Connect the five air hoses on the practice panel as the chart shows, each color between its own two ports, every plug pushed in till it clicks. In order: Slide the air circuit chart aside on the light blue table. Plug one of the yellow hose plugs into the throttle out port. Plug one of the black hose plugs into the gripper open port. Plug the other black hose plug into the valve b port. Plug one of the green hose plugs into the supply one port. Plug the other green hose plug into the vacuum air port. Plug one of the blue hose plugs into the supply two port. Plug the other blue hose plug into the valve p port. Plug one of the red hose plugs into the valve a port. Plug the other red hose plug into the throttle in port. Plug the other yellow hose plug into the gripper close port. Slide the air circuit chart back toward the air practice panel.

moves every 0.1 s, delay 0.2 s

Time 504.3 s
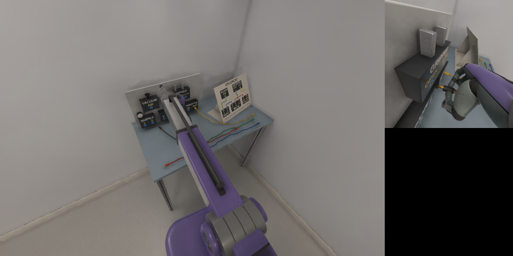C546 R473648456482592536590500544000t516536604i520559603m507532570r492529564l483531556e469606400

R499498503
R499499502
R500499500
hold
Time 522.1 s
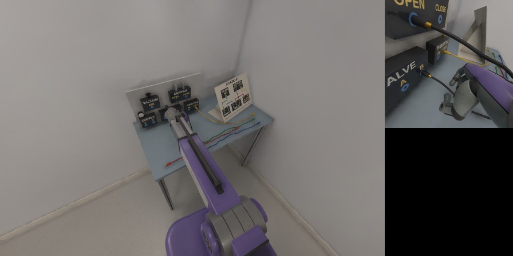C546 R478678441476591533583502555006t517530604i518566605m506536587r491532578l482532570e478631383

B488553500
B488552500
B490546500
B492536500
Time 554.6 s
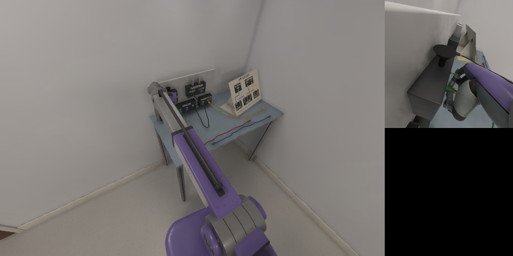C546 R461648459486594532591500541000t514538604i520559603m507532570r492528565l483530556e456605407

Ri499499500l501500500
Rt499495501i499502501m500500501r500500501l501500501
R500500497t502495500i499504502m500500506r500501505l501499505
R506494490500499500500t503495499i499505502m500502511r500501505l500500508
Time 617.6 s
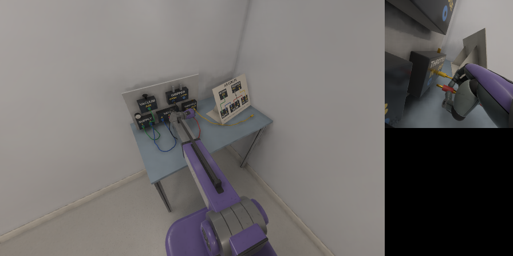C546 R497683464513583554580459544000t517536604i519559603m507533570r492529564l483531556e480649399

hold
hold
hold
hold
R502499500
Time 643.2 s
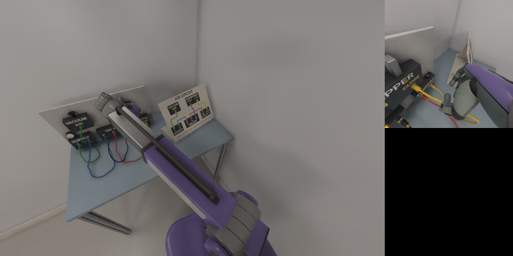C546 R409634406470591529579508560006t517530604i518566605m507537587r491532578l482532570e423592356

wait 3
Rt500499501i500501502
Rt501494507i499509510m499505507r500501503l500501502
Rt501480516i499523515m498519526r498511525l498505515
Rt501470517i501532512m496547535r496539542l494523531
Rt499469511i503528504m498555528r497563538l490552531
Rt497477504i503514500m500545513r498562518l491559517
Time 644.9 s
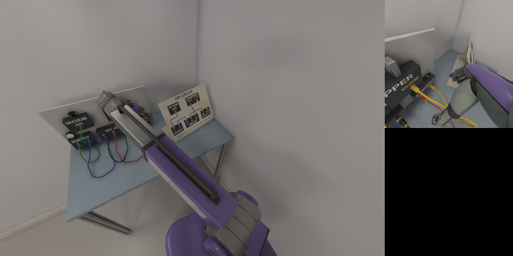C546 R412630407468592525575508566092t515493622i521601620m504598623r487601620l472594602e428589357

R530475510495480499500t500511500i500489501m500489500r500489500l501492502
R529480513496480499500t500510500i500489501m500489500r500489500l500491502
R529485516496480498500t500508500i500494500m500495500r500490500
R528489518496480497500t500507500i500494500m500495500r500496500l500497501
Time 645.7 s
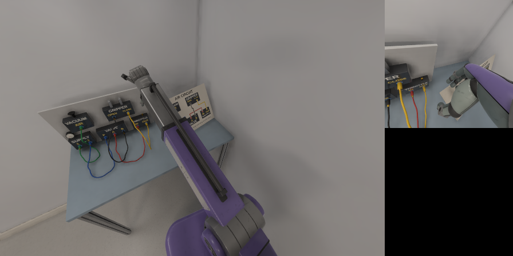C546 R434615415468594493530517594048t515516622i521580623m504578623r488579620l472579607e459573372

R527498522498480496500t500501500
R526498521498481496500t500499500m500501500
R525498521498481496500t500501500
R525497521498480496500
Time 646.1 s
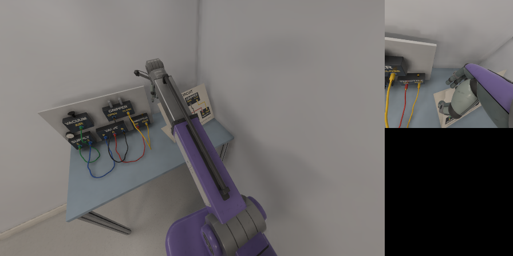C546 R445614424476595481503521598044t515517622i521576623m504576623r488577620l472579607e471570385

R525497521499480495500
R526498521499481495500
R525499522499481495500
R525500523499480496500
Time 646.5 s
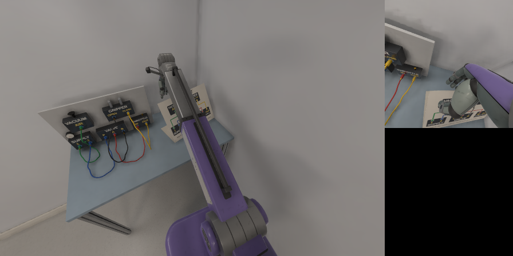C546 R455613432488596473478524595044t515518622i521577623m504577623r488577620l472579607e480568398

R524501523500480496500
R524503524500480495500
R522506525500480495500
R521508527501481495500
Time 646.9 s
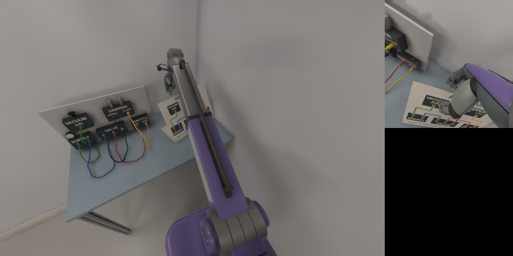C546 R466614442504596471452527583044t515518622i521577623m504577623r488577620l472579607e489567414

R520510528502481495500
R520512529502481495500
R519513528502481495500
R516509521502485496500
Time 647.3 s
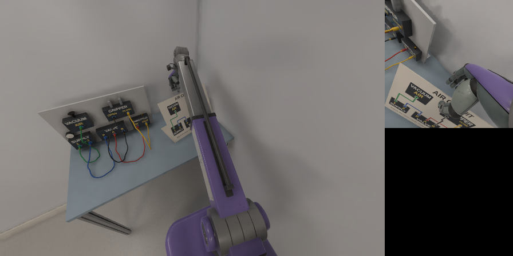C546 R474617452517595474435530570044t515518622i521577623m504577623r488577620l472579607e492569425

R510505511502492498500
hold
hold
R501499499500500500500
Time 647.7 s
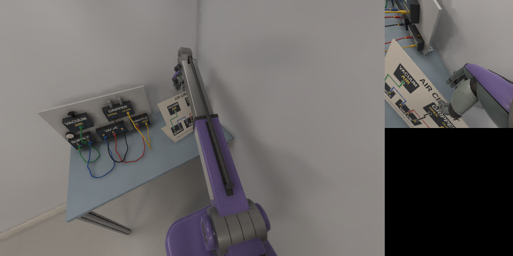C546 R480621461526594480424533556044t515518622i521577623m504577623r488577620l472579607e496572435

hold
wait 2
R503508497500496495500t500502500i500498500m500499500r500497500l500499500
R506517493501492490500t500505500i500495500m500496500r500495500l500496501
R507522491501489487500r500494500
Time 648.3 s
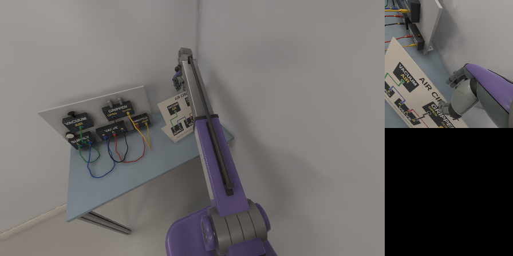C546 R481622462526595481424533556044t515518622i521577623m504577623r488577620l472579607e496572435

R507520490501490488500t500504500i500495500m500496500r500494500l500496501
R507518492501494492500t500504500i500495500m500496500r500495500l500496500
R506515493t500504500i500495500m500496500l500495500
R504508496t500504500m500496500l500495500
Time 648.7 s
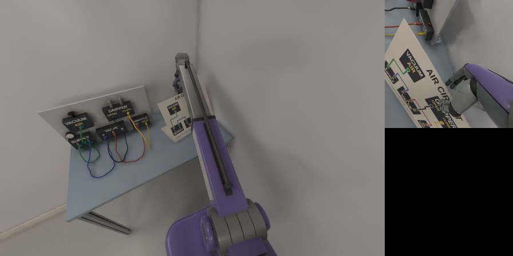C546 R483629459542590486423544547035t515523622i521572623m504573623r488571620l472576608e491578432

Rt500503499m500499500
Rt501514495i500492498m500496499
R501499499t499502500i500498500m500498500r500498500l500498500
Rt499502501i500497500m500496500r500494500l500495500
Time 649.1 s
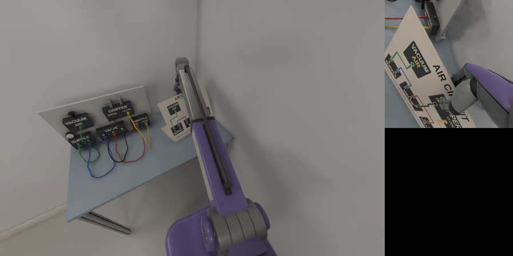C546 R485634458545588487424546545026t516527622i521567623m504569623r488568620l472570608e491582430

Rm500497501r500494500l500494500
Rt500502501i500497500m500496501r500494500l500495500
Rt500504500i500496499m500496500r500494500l500495500
Rt500504500m500495500r500494500l500496500
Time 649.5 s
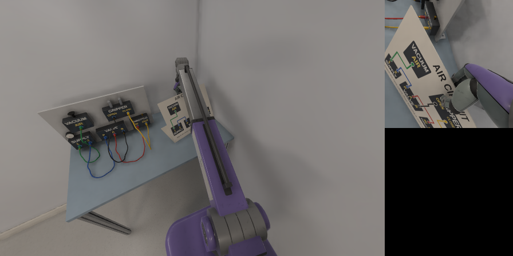C546 R485634457545588487424546545018t515531622i521564623m504565623r488563620l472565608e491582430

Rt500504500i500497500m500494500r500494500l501496500
Rt500504500i500500501r500494499l501496500
Rt500504500m500495500r500495499l500495500
Rt500504500i500499500m500494500l500495499
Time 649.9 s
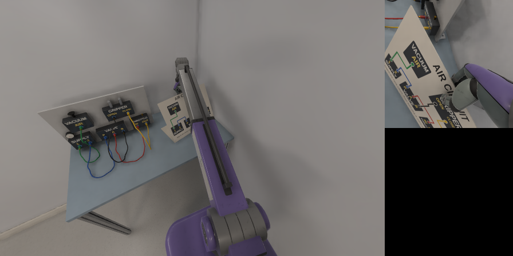C546 R485634457545588487424546545010t515535622i521560622m504559623r488557620l472560608e491582430

Rt500504500i500496499
Rt500504500i500495499
Rt500499500m500499499
Rt501509496m500496498r500498500l500498500
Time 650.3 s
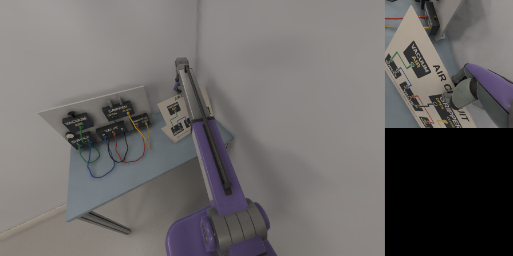C546 R485634458545588487424546545001t515539622i521558622m504553624r488552619l472554607e491582430

Rt503524488i499489497m500492496
Rt506537477i499482493m501488494
Rt506537475i499480491m501487493
Rt505537476i498478491m501486493l500499500
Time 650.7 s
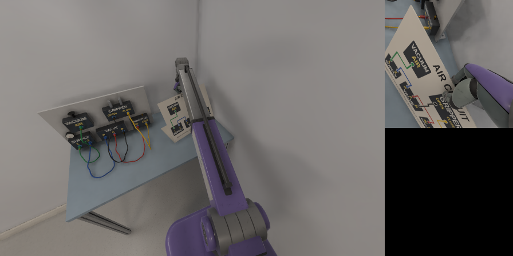C546 R485634457545588487424546545000t516542621i521557621m504552623r488550619l472553607e491582430

Rm499485492r500499500
Rl500499500
R501497500
R501494499
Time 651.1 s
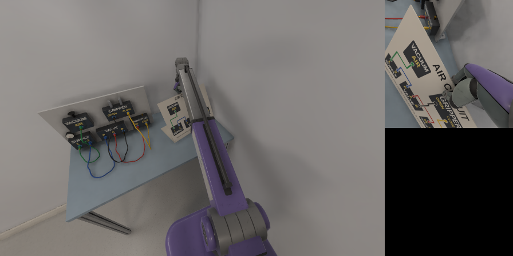C546 R485634458545588487424546545000t517543621i522556621m504552623r487550619l472552607e491582430

R502489497499500500500
R505485494497501499500
R508485488495502498500
R510486480495503498500
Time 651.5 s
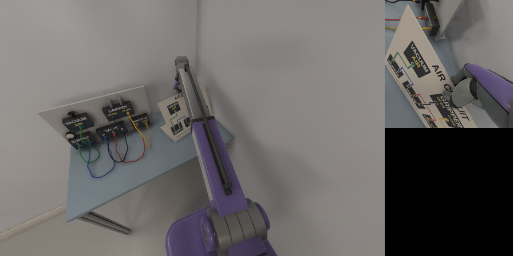C546 R485631457546588486424546545000t517543621i522556621m503552623r487549619l472551606e491580430

R512489471494504498500
R513493463494504497500
R514497458494503497500
R514499454495503498500
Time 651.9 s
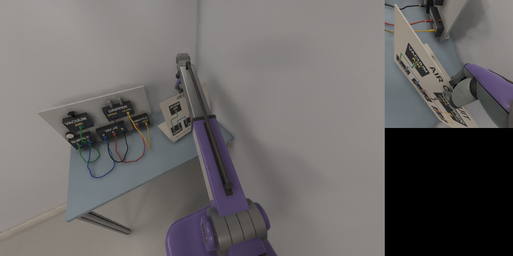C546 R489627448547585478427552545000t517542622i522555621m503551623r488549619l472551606e493576427

R513499453496503499500
R512500452498505499500
R510500455499505500500
R507499462499505500500
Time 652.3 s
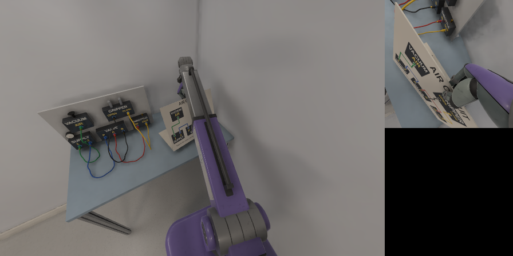C546 R495627430548583472430556545000t517542622i522555621m503551623r488549619l472551606e497577413

R505498473499504500500
R503498484
R502499492
hold
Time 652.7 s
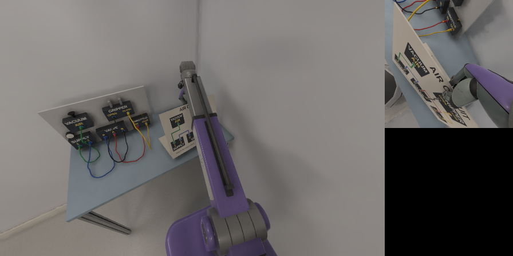C546 R497627416546583469433556550000t517542622i522555621m503551623r488549619l472551606e500577398

Rt503538474i498480491
hold
hold
hold
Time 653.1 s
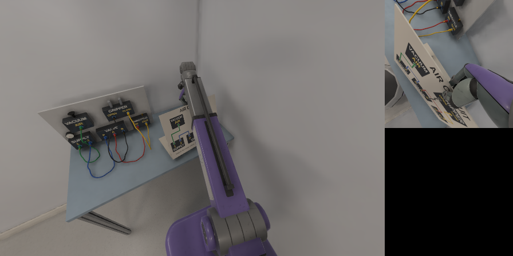C546 R497627415546583468434556549000t516542622i521555621m503551623r488549619l472551606e500578397

Rt504536475
R499498498499501499500
R493497490498505495500
R487498479496508492500
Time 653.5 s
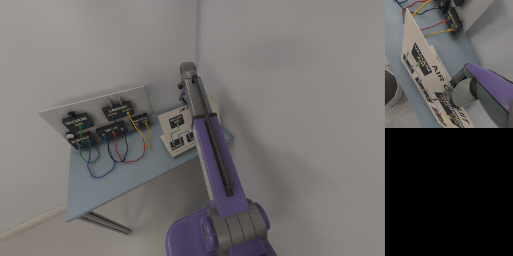C546 R497627415546583468434556549000t516543621i519556621m503551623r488549619l472551606e500578397

R490500463494511491500
R498503454493513492500t503536476
R501507457494512495500
R497510469495509497500
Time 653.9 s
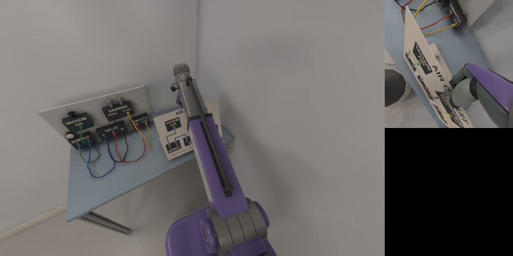C546 R494627404549576458446565553000t516543621i519557621m503551623r488549619l472551606e494578392

R492511485497505499500
R490509496
R492506502500501500500
R494503504
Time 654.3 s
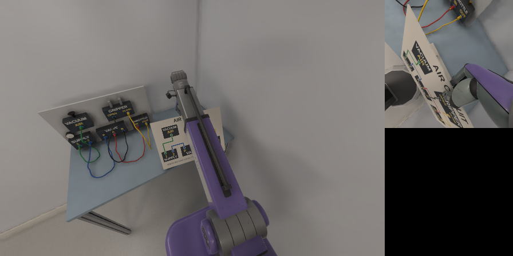C546 R491632394547572449454570555000t516543621i519557621m503551623r488549619l472551606e492583384

R497501503
Rt502536476m502485492
hold
hold
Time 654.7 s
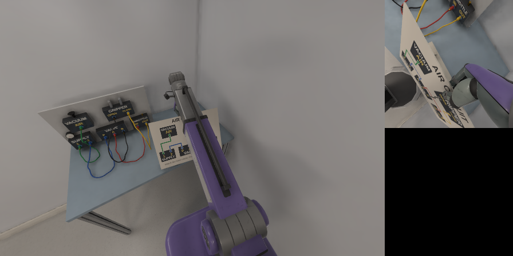C546 R489633395547572448454570555000t516542621i519556621m503551623r488549619l472551606e489585385

R500499496
R497499493500499500500
R492499489500497500500
R487498485500496500500
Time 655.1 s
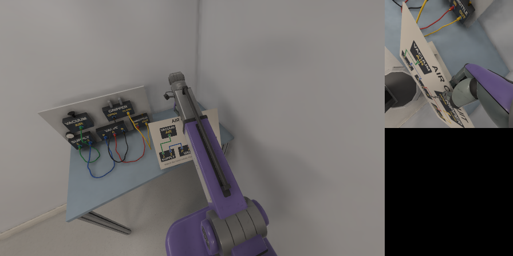C546 R489633394547572448454570555000t516542621i519556621m504552623r488549619l472551606e489585385

R479498483
R473499481
R469499482499500500500
R468499481
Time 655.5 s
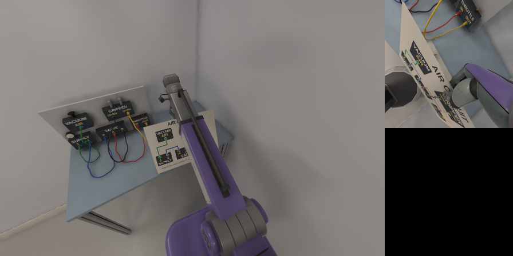C546 R480633388549572451452569554000t516542621i519556621m504552623r488549619l472551606e482585378

R467498476t501536476
R467498470
R465498465500500500500
R463499462
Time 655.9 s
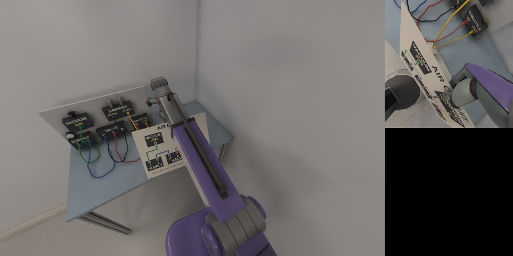C546 R469633380549572450452570553000t515542621i519556621m504552623r488549619l472551606e474585373

R460499462
R457498464
R454498469
R452498475
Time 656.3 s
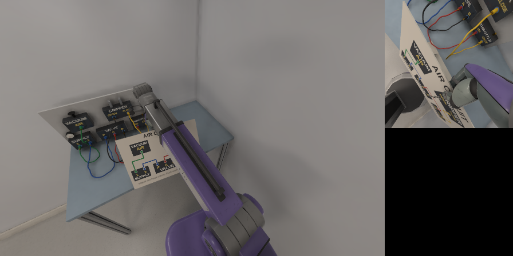C546 R453633366549572451452570553000t515542621i519556621m504552623r488549619l472551606e461585360

R450499481499499501500
R450499487499498501500
R452499493499496501500
R455499499500494500500
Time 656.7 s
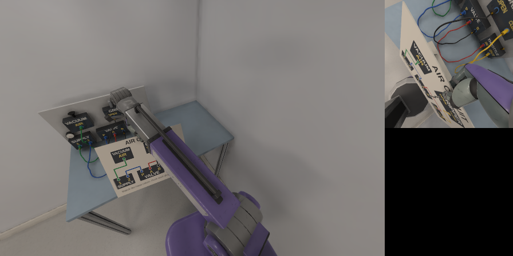C546 R433633356550572451451570553000t515542621i519556621m504552623r488549619l472551606e444585352

R460499506500493500500
R466498512500493501500t500536477
R476498519500493501500
R484499522500494501500
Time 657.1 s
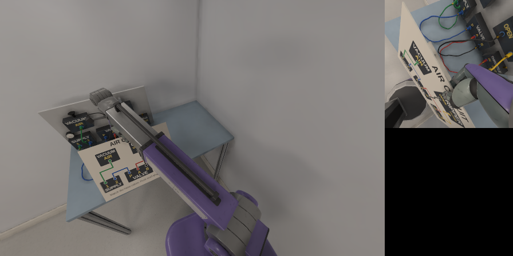C546 R414633358555571456447570548000t515542621i519556621m504552623r488549619l472551606e423584354

R490499521500496500500
R494500516500497500500
R499500509
hold
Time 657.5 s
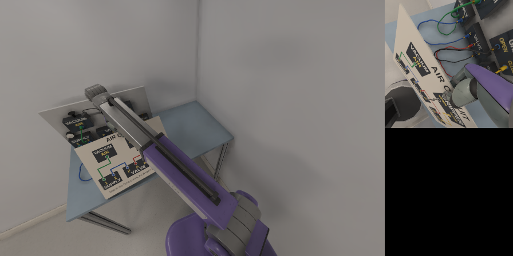C546 R409633365557571460444570544000t515542622i519555621m504552623r488549619l472551606e418584360

hold
hold
R508500494501500501500
R515499489503499503500
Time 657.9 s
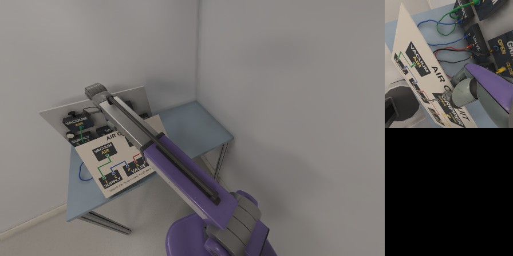C546 R408633367558572460443570543000t515542622i519555621m504551623r488549619l472551606e417583362

R522498487506497504500
R525498491508495505500
R527498496508491506500
R527498499507487506500
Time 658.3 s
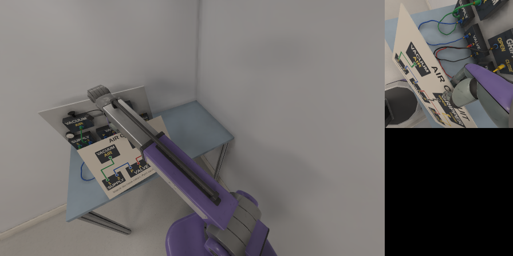C546 R414633363556576466439565546000t515542622i519556621m504552623r487549619l472551606e423583356

R527497499507483506500
R526497497506482505500
R525498497505481505500i500479491m502483490r500499500
R522498498503481504500r501494497
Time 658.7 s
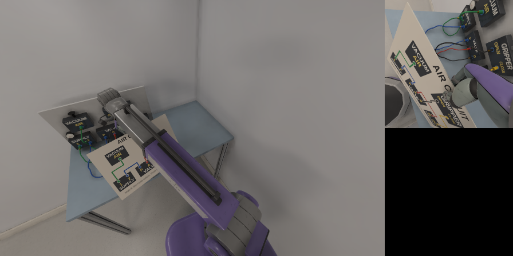C546 R425633363553584487424554537000t515543621i519556621m504552624r487550619l472551606e440583347

R516498500502482503500
R511498502501484502500
R506499503501489501500
R504499502500493501500i498479491r501497499
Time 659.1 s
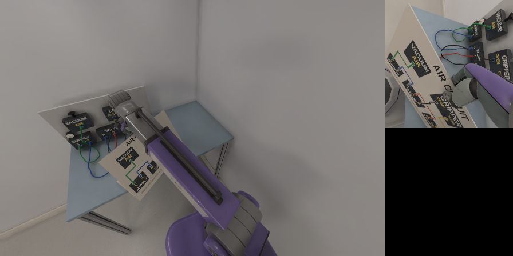C546 R431633363551586502416549521000t515543622i522556621m503552623r487548619l472551606e447583344

R502499501
hold
hold
Rt500535477r501495498
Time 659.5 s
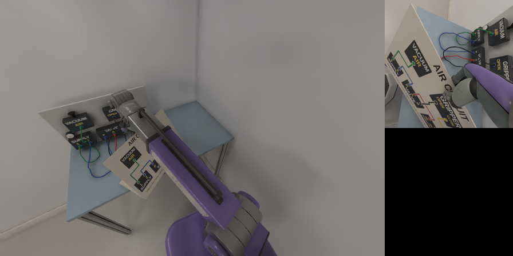C546 R432633364550587506414548513000t515543621i521557621m503552623r488549619l472551606e450583345

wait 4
R502499500
hold
hold
hold
R496500504501494500500
R490500509501490500500
R485500514501492500500
R483499516
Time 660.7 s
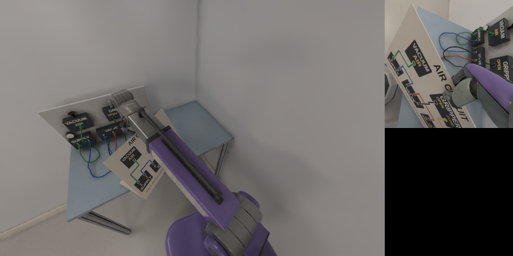C546 R432633365550587508413549511000t515543621i521557621m503552623r488548619l472551606e449584345

R481499512500504501500
R480498505500510501500
R479498497501516501500
R481498493501519500500
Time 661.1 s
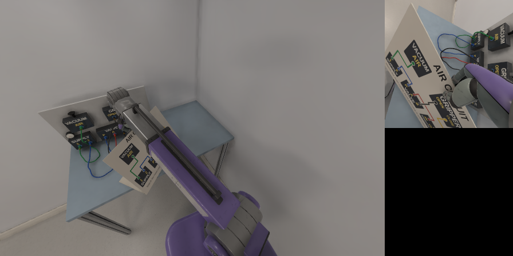C546 R424634371549586509413549509000t515543621i521556621m503552623r488549619l472551606e440583351

R482499490501520500500
R484499489501520500500
R484498492501520501500
R484498496500519501500
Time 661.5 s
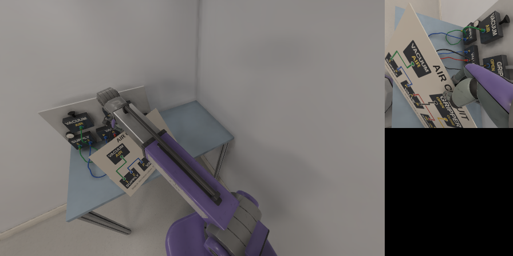C546 R417633368551586499417549528000t515543621i521556621m503552623r488549619l472551606e434583349

R487498504500515500500
R490498509500510500500m502482489r501494497
R494498511501506500500
R497499510
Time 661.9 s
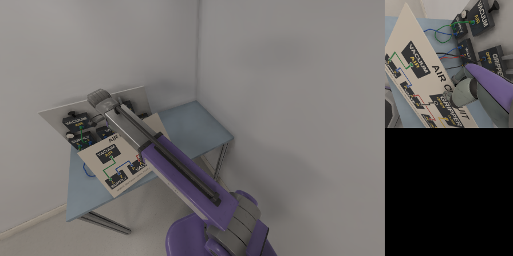C546 R410633366549586486427549548000t515543622i521556621m503552624r487549620l472551606e427583348

hold
Ri499482492m501483490
hold
R501499501500501501500
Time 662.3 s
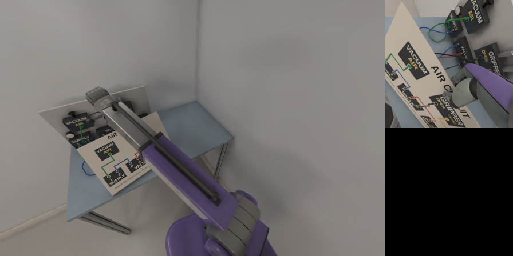C546 R408633370548586484430549552000t514542622i521555621m504552623r487550619l472551606e425583352

hold
hold
hold
R500496493499501500500
R498493487498501500500
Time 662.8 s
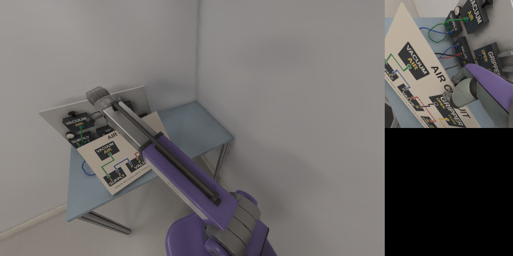C546 R408633370548586484430548552000t514542622i520555621m504552624r487550620l472551606e425583352

R494492489497501499500
R492494497496501498500
R492497508496501497500
R495499516496500497500
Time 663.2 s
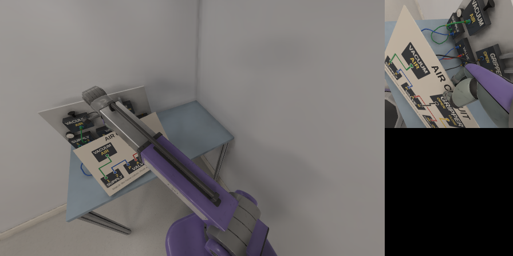C546 R406631366549585481431551551000t514542621i520556621m504552624r487549619l472551606e423581350

R506499522496499497500
R518499525496499498500
R530499526496498498500
R536499525497498497500
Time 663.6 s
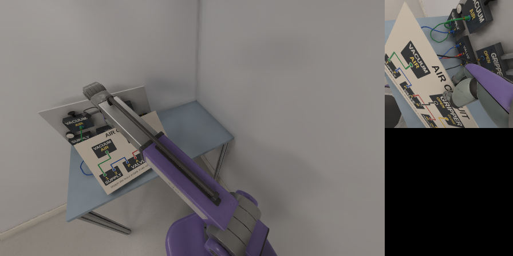C546 R406632373553582476433557547000t514542622i520556621m504552624r487549619l472551606e419581358

R537499524497499497500
R533499521497500497500
R522499515497500497500t502535477i500481492m501482489r502493497
R511499509
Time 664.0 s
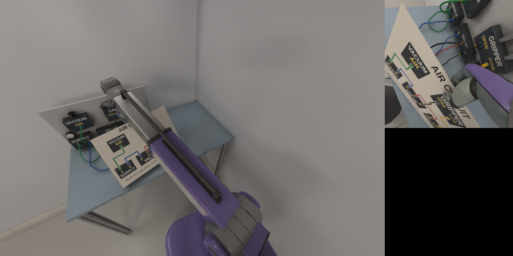C546 R420632383556579473434562542000t514542622i520556621m504552624r487549619l472551606e428582369

R504499504499500499500
R502498501
R501498500
hold
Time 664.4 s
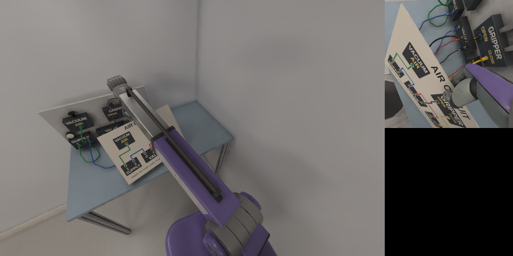C546 R424632386558577472435564540000t515542622i519555621m505552623r488548619l472551606e432582374

hold
hold
R506499496501495501500
R510499492503489502500
R510499493504485503500
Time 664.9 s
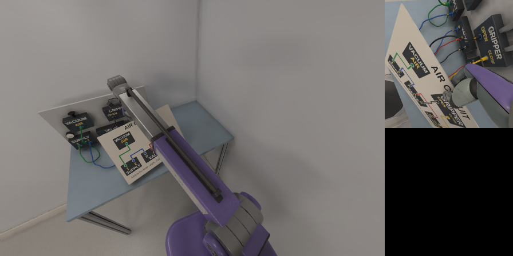C546 R424632386558577472435564540000t515542622i519555621m505552623r488548619l472551606e432582374

R506499497504484504500
R502499502503484504500
R500499504502485504500
R499498504502490502500
